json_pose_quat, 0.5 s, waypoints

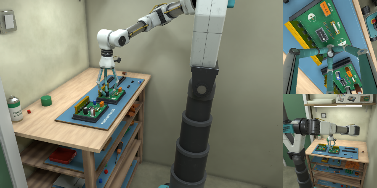R 477 -189 54, 1 6 -100, -52 85 4, 13, tips 0 -10 196, 12 7 198, -12 8 198. Base. Camera 17 828 567, 23 -88 -42, -96 -27 3
{"arm": {"position": [0.477, -0.189, 0.054], "rotation": [0.014, -0.272, 0.962, 0.027], "gripper": 0.013, "thumb": [0.000, -0.010, 0.196], "index": [0.012, 0.007, 0.198], "middle": [-0.012, 0.008, 0.198]}, "base": [0.000, 0.000, 0.000]}

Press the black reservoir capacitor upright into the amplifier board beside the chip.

{"arm": {"position": [0.476, -0.190, 0.057], "rotation": [0.010, -0.271, 0.962, 0.025], "gripper": 0.043, "thumb": [0.000, 0.018, 0.184], "index": [-0.029, -0.016, 0.175], "middle": [0.028, -0.016, 0.175]}, "base": [0.000, 0.000, 0.001]}
